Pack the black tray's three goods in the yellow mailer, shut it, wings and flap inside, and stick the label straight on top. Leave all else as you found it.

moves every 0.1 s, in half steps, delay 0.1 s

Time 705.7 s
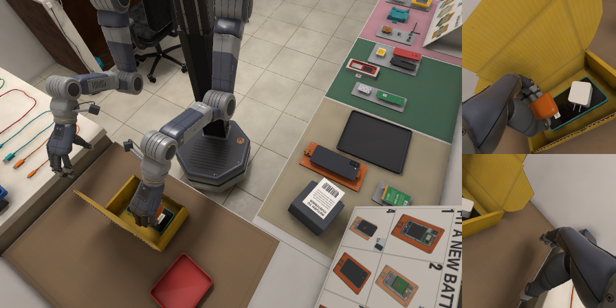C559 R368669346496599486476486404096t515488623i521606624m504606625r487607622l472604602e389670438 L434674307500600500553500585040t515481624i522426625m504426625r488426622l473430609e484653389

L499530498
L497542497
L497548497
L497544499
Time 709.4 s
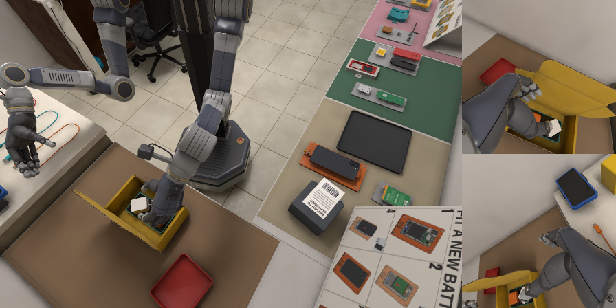C559 R361639332570536438430549448096t515488623i521606624m504606625r487607622l472604602e389658419 L438648303423562515494470595055t515488624i521418625m504418625r487418622l472416609e483651387

R500492500499506492500 L509464501523468536500
L506466500521470532500
R499500503500500500500 L506474500517478526500
R501500502 L504484500510486515500
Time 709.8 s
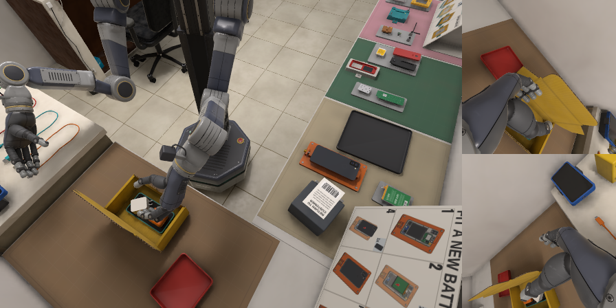C559 R360637331569529434431555452096t515488623i521606624m504606625r487607622l472604602e390658418 L439640302408539504484453587055t515488624i521418625m504418625r487418622l472416609e480652390

L501492502505494507500
L501496504
hold
hold
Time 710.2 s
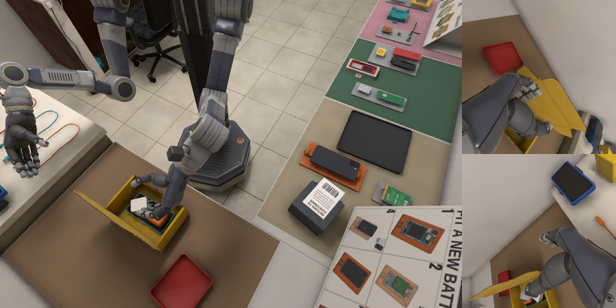C559 R360637331569529434432555452096t515488623i521606624m504606625r487607622l472604602e390658418 L439637302404529497481445582055t515488624i521418625m504418625r487418622l472416609e479653390

hold
hold
B500503499
B500512494
B500525488
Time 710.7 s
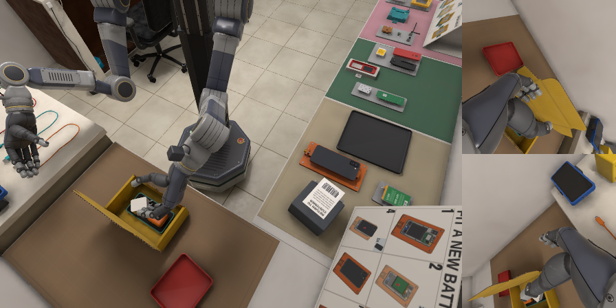C559 R360637331569529434432555452096t515488623i521606624m504606625r487607622l472604602e390658418 L439637302404530498481446582055t515488624i521418625m504418625r487418622l472416609e480653390

R509496501 B500538482
B500548478
B500556475
B500560472
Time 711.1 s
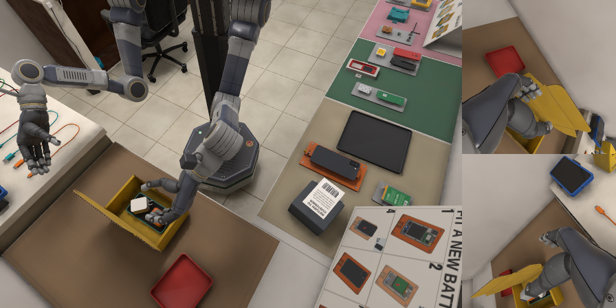C559 R370637332565529430429555456096t515488623i521606624m504606625r487607622l472604602e403658417 L447637298404529503486446583055t515488624i521418625m504418625r487418622l472416609e490653385

B500560471
B500558473
B500553475
B500545479
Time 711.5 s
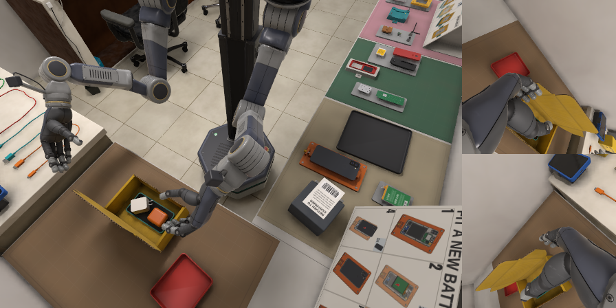C559 R384637333559529424425555463096t515488623i521606624m504606625r487607622l472604602e424658415 L458637292405529512493446584055t515488624i521418625m504418625r487418622l472416609e508653375

B500535484
B500523489
B500510495
hold
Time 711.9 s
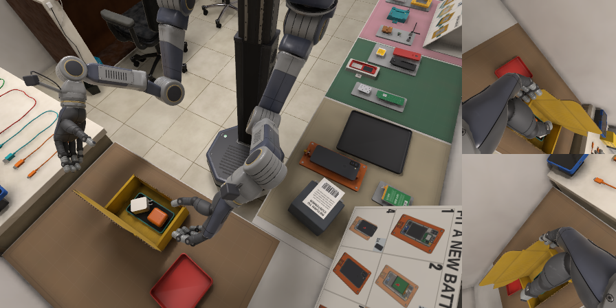C559 R392637333555529422423555466096t515488623i521606624m504606625r487607622l472604602e436658412 L464637289406529516497445584055t515488624i521418625m504418625r487418622l472416609e519653368

hold
L499498503
hold
hold
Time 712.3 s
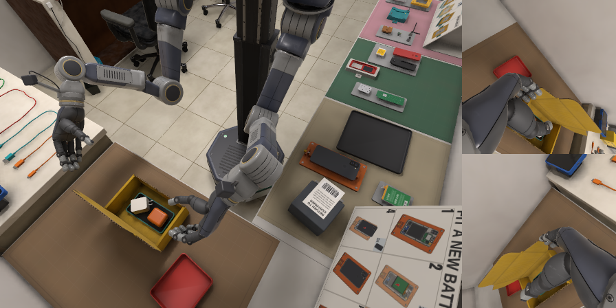C559 R390637333555529422424555466096t515488623i521606624m504606625r487607622l472604602e436658412 L462637289406530516497446584055t515488624i521418625m504418625r487418622l472416609e519653368

hold
hold
hold
hold
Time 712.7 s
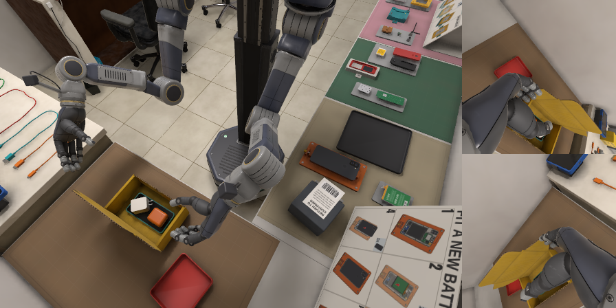C559 R391637333555529422424555466096t515488623i521606624m504606625r487607622l472604602e437658412 L463637289406529516497446584055t515488624i521418625m504418625r487418622l472416609e519653368

hold
R503508501e499508498 L503508501e499508498
R503522501e499524498 L503524501e499524498
R501538502e500538500 L501538502e500538500
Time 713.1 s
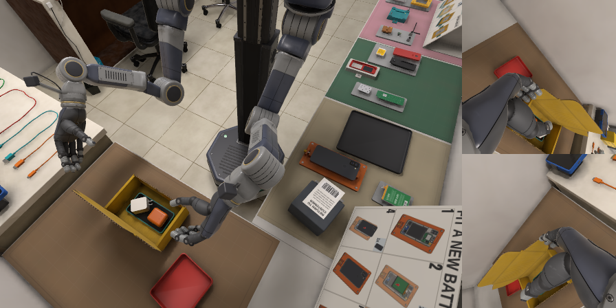C559 R391639333555529422424555466096t515488623i521606624m504606625r487607622l472604602e437658412 L463638289406529516497446584055t515488624i521418625m504418625r487418622l472416609e519653368

R501546502e501544502 L501546502e501542502
R501550502e501544504 L501550502e501544502
R501544502e501542502 L501544504e500542500
R501532502e498536494 L501532504e499536496
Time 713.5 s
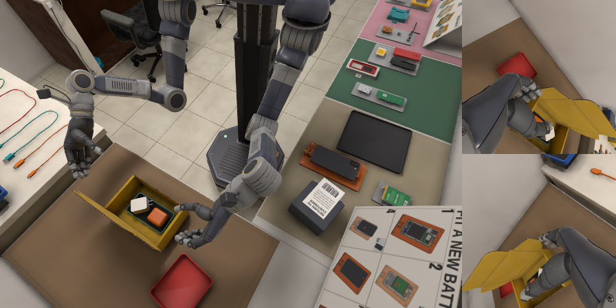C559 R391648333555529422424555466096t515488623i521606624m504606625r487607622l472604602e437668413 L463648289406529516497446584055t515488624i521418625m504418625r487418622l472416609e519663369

R501514502e495524493 L501516502e497524493
Re496508495
hold
hold
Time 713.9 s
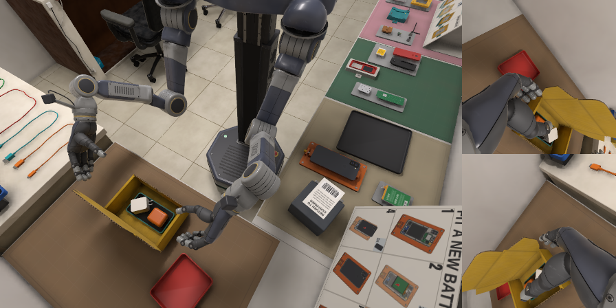C559 R391652333555529422424555466096t515488623i521606624m504606625r487607622l472604602e436673412 L463652289406529516497446584055t515488624i521418625m504418625r487418622l472416609e519668368

hold
hold
Lt508496501i501494500m500498501
Lt535478497i501481498m500484502r500493501l499498500
Lt552455483i504457487m500459498r498474498l496489497
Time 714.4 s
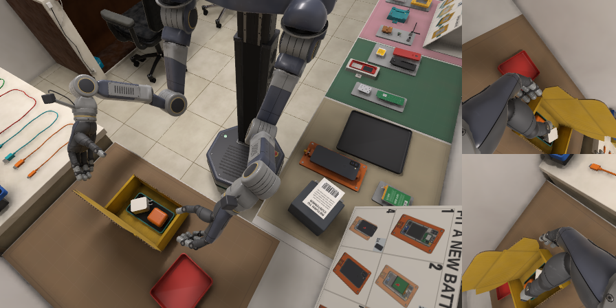C559 R391652333555529422424555466096t515488623i521606624m504606625r487607622l472604602e436673412 L463652289406529516497446584055t517487625i521417625m504418625r487418622l472416609e519668368

Lt543437465i504453478m500441483r497454488l492478491
Lt508432455i504463476m501453480r496452479l491472484
Lt486450465i502483485m501474481r497467479l493476482
Lt485476483i501492492m500489489r498486489
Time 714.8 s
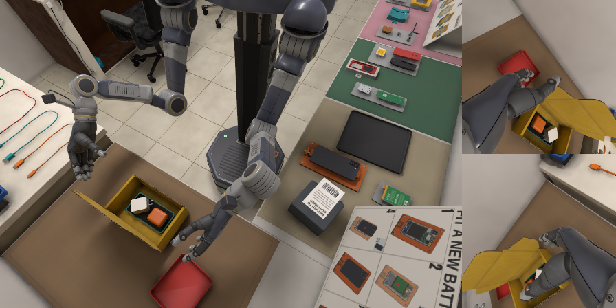C559 R391652333555529422424555466096t515488623i521606624m504606625r487607622l472604602e436673412 L463652289406529516497446584045t574421591i525365605m504358613r484371611l465393600e519668368

Lt490493496m500495494r499494494
Lt495498500l499496496
Rt509505502i500504498m500501500 Lt497499500
Rt540529500i501512494m500511498r500505499l500501499 Ll499499498
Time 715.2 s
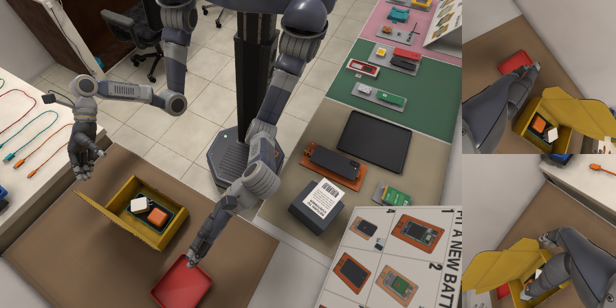C559 R391652333555529422424555466096t515488623i521606624m504606625r487607622l472604602e436673412 L463652289406529516497446584030t557397574i526357597m504347602r482356598l461379588e519668368

Rt558560485i504528483m500527493r498515494l497504497 Ll499499498
Rt546583464i505535474m500534486r497523488l493512491
Rt503585453i505527477m500527485r496525484l490517485 Ll500498498
Rt480557466i502512487m501515489l491515485
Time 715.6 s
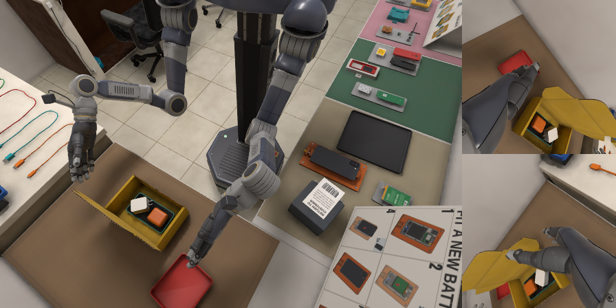C559 R391652333555529422424555466071t577546608i524630610m504633618r486622615l469607600e436673412 L463652289406529516497446584029t555396574i526357597m504347602r482355597l460378587e519668368

Ri501505494m501510491r498512490 Ll500498498
Rm500507493r499508492 Ll499499498
Rt495503499
R503500490 L488498498
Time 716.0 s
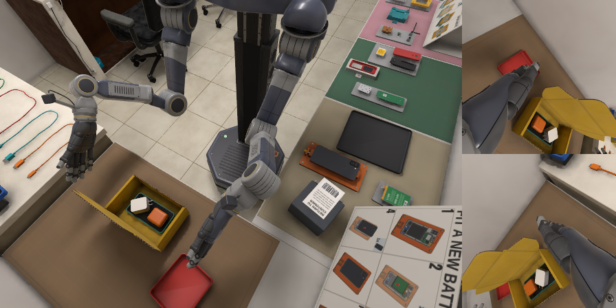C559 R391652333555529422424555466029t558602575i526640601m505652604r483642600l461620589e436673412 L463652289406529516497446584029t555396574i526357597m504347602r482355597l460377585e519668368

R504500473 L467498493l500499499
R506498450 L443498486
R507498431 L422498481l500498498
R502498422 L414498473l500498498
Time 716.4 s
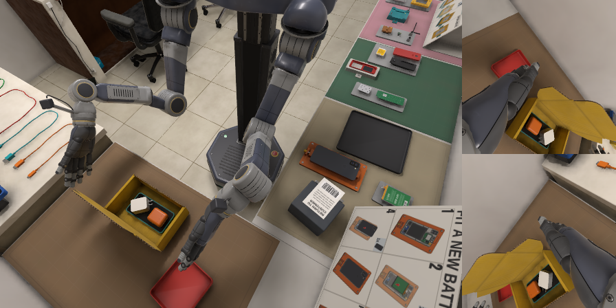C559 R391653327556529422424555466028t556604575i526640601m504653602r482645597l461620589e436671410 L456652287406529516497446584029t555396574i526357597m504347602r482355597l460377586e516666367

R495498420 L419498463
R488498421 L427498456
R485496422 L436498452
R494496440 L451498468l500501501
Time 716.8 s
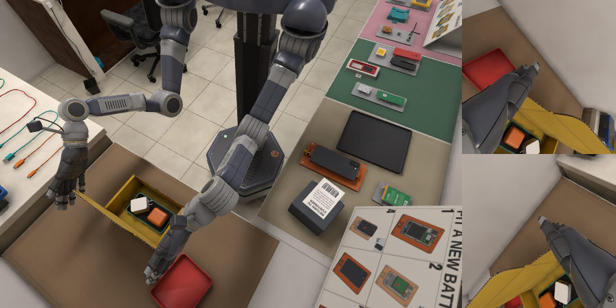C559 R390653308556529422424555465028t555604575i526640601m504653602r482645597l461620589e434663403 L437652279406529517498445584029t555396574i526357597m504347602r482355597l460376584e510655362

R511498463 L463498493
R525498486 L479498517l500501501
R527498504 L494498528
R528500517 L502502532
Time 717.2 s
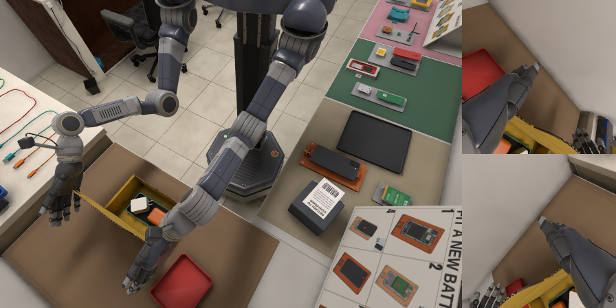C559 R391653299556529422424555466028t555604575i526640601m504653602r482645597l461620589e433659399 L429652275406529516498446584029t555396574i526357597m504347602r482355597l460377585e507648359

R530502521l499503496 L506502532
R534502517 L504502537501500502500
R538502515l499502496 L499502541
R539502513l499502496 L493502543l500501501
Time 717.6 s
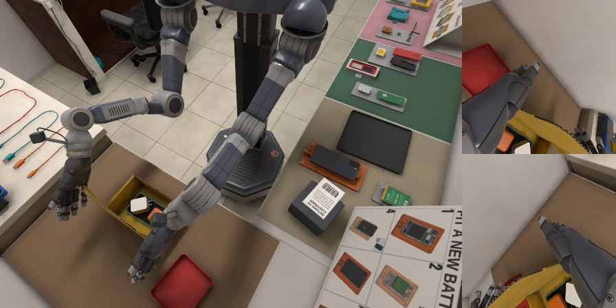C559 R396653303555529422423554466028t555604575i526640601m504653602r482645597l460622587e437663402 L430653282406529515497446584029t555396574i526357597m504347602r482355597l460376584e507655364

R539504511 L492504540
R537504507l500502496 L489504537
R536502503l500502496 L483504534
R533502496500504500500l500502495 L478504530501498502500
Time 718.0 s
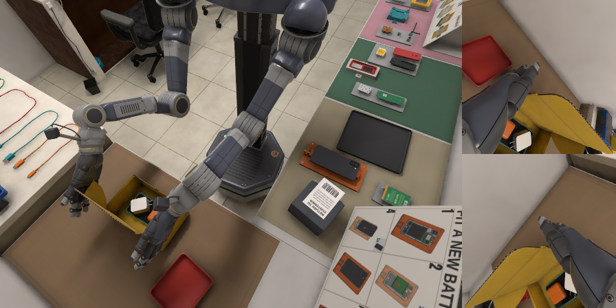C559 R403653305555529422423554466028t555604575i526640601m504653602r482645597l460622587e441667404 L430653289406529515497446584029t555396574i526357597m504347602r482355597l460377585e507660368

R526502490500508500500l499502495 L474502521501494502500
R520498486497508499500 L475500512500492500500
R513498484497508499500l499502497 L479500506500492500500
R510500487500506500500l499500500 L483500505501494502500l500502502
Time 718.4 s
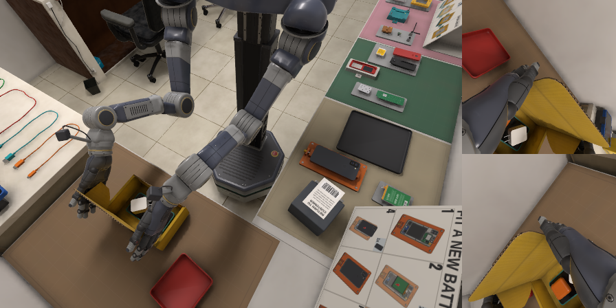C559 R409654303552529420422554469028t556604574i526640601m504653602r482645597l460624581e445668405 L425654293405530511493446584029t555396574i526357597m504347602r482355597l460376584e505662372

Rl500499501 Lt499500500
hold
Rl501499502 Lt499500501
Rl501499503
R513502495497498499500t498500501l501498503 L490502508500502504500t499500501l501503504
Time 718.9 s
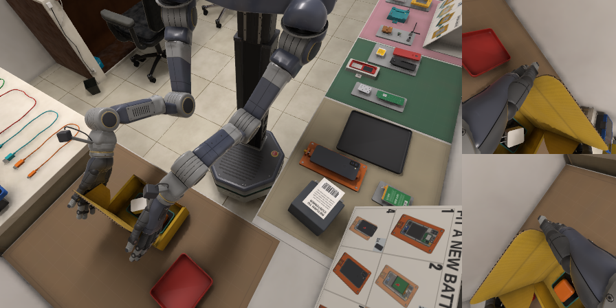C559 R409653302549530418421554472028t557604574i526640601m504653602r482645597l459625580e446668404 L424653293405530508490446584029t555396574i526357597m504347602r482355597l459375582e505661372

R517506493494498500500l501498503 L489504511498502505500t500500501
R522510500488498507500 L492510518490502508500l501504505
R529512508481500512500t497500502l501498504 L495514526480502514500l501504506
R533516513474500515500t497500502 L501516534476502520500t498500502l502505506
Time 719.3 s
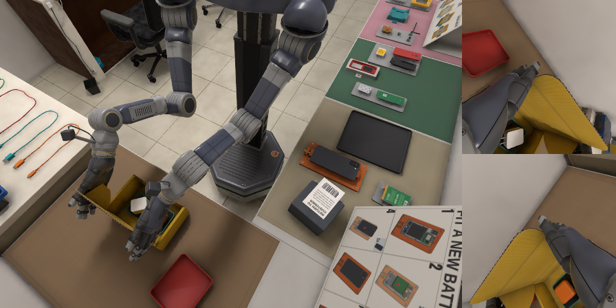C559 R409654302548528417420552471028t557604573i526640601m504653602r482645597l460626581e447670407 L424653293404529506490448585029t556396574i526357597m504347602r482355597l459375582e506664374

R534518517470498516500l501496505 L504518537472502522500t498500502l502505507
R535522518468496517500t496500503l500496506 L502520538470502522500t496500502l502506507
R535524518466496518500l500495506 L502522538470504522500l502506507
R537526518466494518500l501494507 L502526538470506522500l502506507
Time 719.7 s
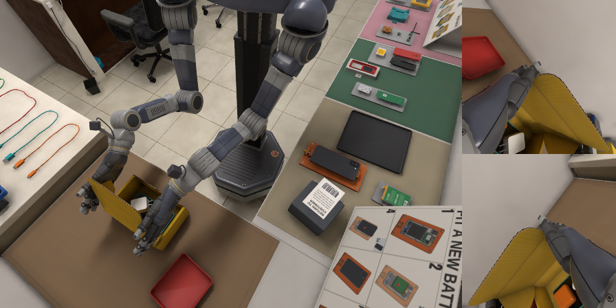C559 R413656308543515411413532463028t558604573i526640601m504653602r482645597l460625582e451681420 L427656299401516499494469595030t558397574i526357597m504347602r482355597l460375583e513676385

R536528516469494519500t494501503l501493508 L501526536470508522500t497500502l502506507
R533528513472492517500 L499526535471510520500
R532528511476488516500t495501503l502494507 L497524531474512515500t497500502l501507507
R530530510483484517500 L500526528476514509500
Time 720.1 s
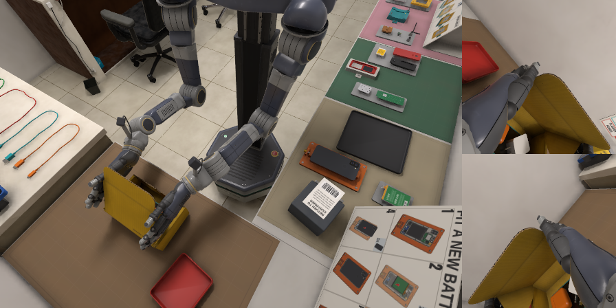C559 R416659313543503410410510458029t558603574i526640601m504653602r482645597l459624583e452687435 L431659304400504499499489599029t556396574i526357597m504347602r482355597l460376584e524684391

R526532511490478519500 L501530525477522502500
R522534513494472524500t492502503l503494507 L505530524476528494500t496500502
R520534514497470525500t494501502 L507530523476530492500t496499502
R518532514499470526500t492502502 L508528520475530491500
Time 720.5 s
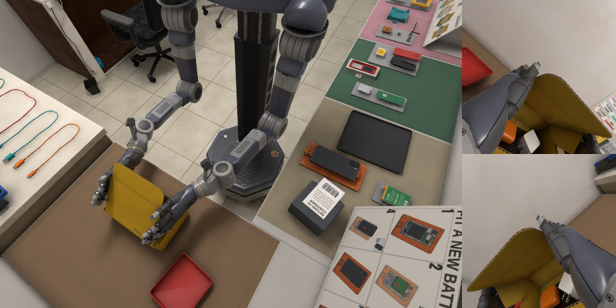C559 R418664318551501414414491449029t559603574i526640601m504653602r482645597l460624584e447689443 L434664308400501508508508599030t557397574i526357597m504347602r482355597l460377585e533685390

R514530514502470527500t490503502 L509528518476528488500t496499501
R510530513502470527500t488503502 L510528513477528485500
R507528512504472526500 L513526510476528484500
R505528513507472528500 L514524508476526484500l502505505
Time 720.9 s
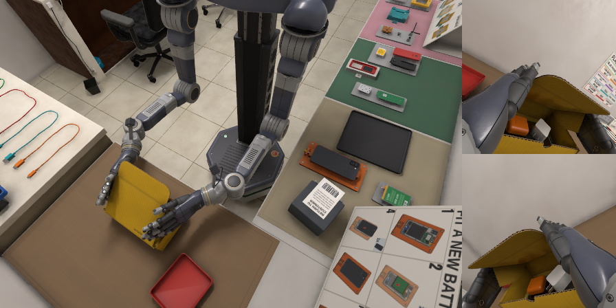C559 R419671323566515426431472433029t556603575i526640601m504653602r482645597l460622586e444689442 L438671311405515527530528591029t555396575i526357597m504347602r482355597l460378586e534684387

R501528514507474529500l502496504 L514520503477522481500
R499526513505474530500t495501500 L516512498477516479500
R495526510505476530500 L518498491476504477500t498499500
R493526509507478529500t495502500l502497502 L519486484477494475500t501500499
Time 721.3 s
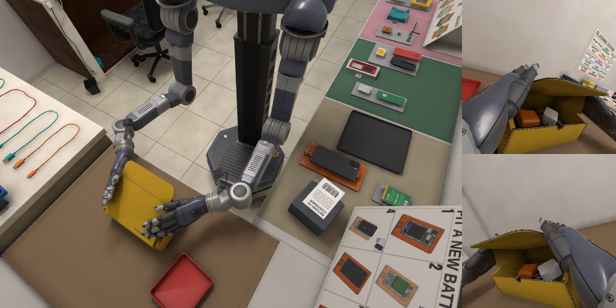C559 R418676327571533438451461422028t552604576i526640601m504653602r482645597l461621587e440687439 L442676312413534535547538580029t553396576i526357597m504347602r482355597l461381589e535682381

R491524510507478529500t496502500l501498501 L522480480476490473500t503500499l499496497
R488524509507480529500t495502500l501498501e461484483 L521476481476488473500l499495495
R488520507507482529500t499500500l500498502 L518468491475486475500l499496495
R488516509507484528500l500499501 L514460503476484477500t501500499
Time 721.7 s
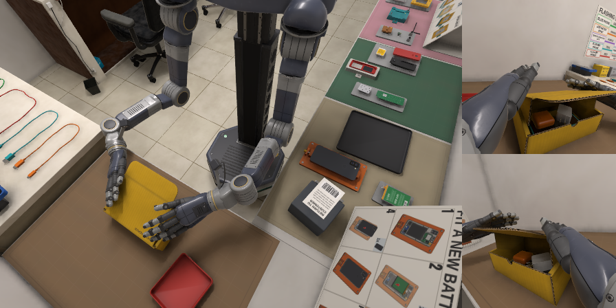C559 R416682329569552450472455415027t550605575i526640601m504653602r482645597l462619588e433685435 L446673307420556522550542576029t555396575i526357597m504347602r482355597l461379588e537681379

R491512510507484528500t503499499 L511454511477482479500t500500499
R490510508507486528500l499501500 L509452512475480480500
R488510509505488528500t503499500l499501499 L507452512475480480500
R488510509505488528500i500503496l499502499 L505454513477480479500
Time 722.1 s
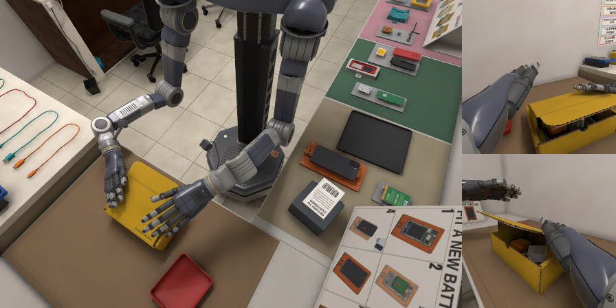C559 R413685331561568460492456411027t552605574i526640601m504653602r482645597l462619589e428682433 L449664308430571499547548574029t555396574i526357597m504347602r482355597l460378585e538682380

R490508506505490528500t502500500l499503497 L492464518477480479500
R491506506505490528500t502500500 L478478521477480479500
R491506506506492526500 L469488525477480479500
R491506504506492526500l500501499 L463492527475480480500
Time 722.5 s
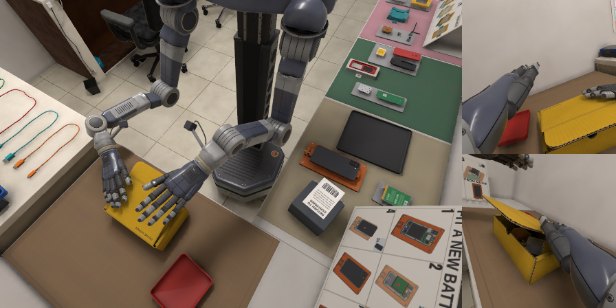C559 R410688333548581468509459409028t556604574i526641601m504653602r482645597l460622586e424680431 L448656310443579476544553572029t555396574i526357597m504347602r482355597l460378585e534681380

R490506502504492526500t499500501 L463494527475480480500
R492506501503494525500 L465494527477482479500
R494504502504494520500 L473494519481484484500
R496504501503496514500t499500501i500502497 L482496514487490488500
